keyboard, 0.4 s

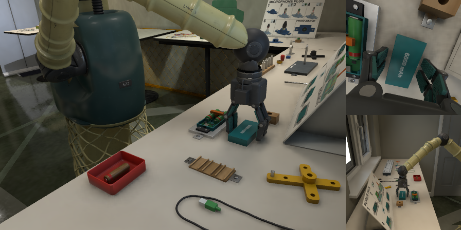R 185 368 667, 1 100 0, 78 -1 -62, 76. Camera 388, -3 42 91, 100 6 0

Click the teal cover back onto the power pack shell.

> x32
